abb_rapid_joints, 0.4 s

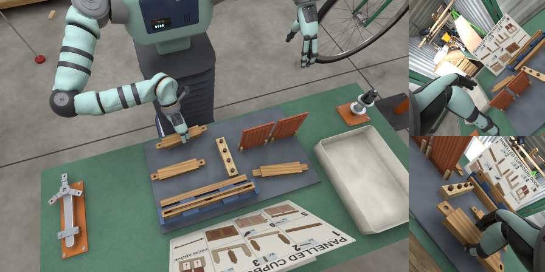R joints 61 43 -76 125 59 -104 121, 403 -67 61, 0 0 -100, 99 11 0, 31, tips 13 17 104, 17 61 105, 3 61 105. L joints 76 96 -39 129 119 -99 87, 407 282 365, 0 0 -100, -100 0 0, 81, tips 13 10 103, 18 -89 104, 3 -90 105. Torso joints 290. Base. Camera 814 -98 832, -44 12 -89, 29 96 -2
T_ROB_R: MoveAbsJ [61.2,42.9,-76.1,124.5,58.8,-104.1,121.2], vmax, fine, tool0;
T_ROB_R: g_MoveTo 31.1;
T_ROB_R: Set_thumb [12.7,17.1,104.3];
T_ROB_R: Set_index [17.0,60.6,105.0];
T_ROB_R: Set_middle [3.3,61.0,105.0];
T_ROB_L: MoveAbsJ [75.9,96.0,-39.0,128.8,118.8,-99.2,87.0], vmax, fine, tool0;
T_ROB_L: g_MoveTo 80.6;
T_ROB_L: Set_thumb [12.7,10.3,103.3];
T_ROB_L: Set_index [17.8,-89.0,104.3];
T_ROB_L: Set_middle [3.5,-89.5,105.3];
Set_torso [290.2];
Set_base [0.0,0.0,0.0];

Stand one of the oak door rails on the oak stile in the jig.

T_ROB_R: MoveAbsJ [63.3,44.1,-77.2,125.3,56.3,-105.1,116.6], vmax, fine, tool0;
T_ROB_R: g_MoveTo 16.2;
T_ROB_R: Set_thumb [14.0,36.6,99.3];
T_ROB_R: Set_index [16.8,48.4,102.3];
T_ROB_R: Set_middle [3.6,53.9,103.1];
Set_base [0.0,-0.1,0.0];
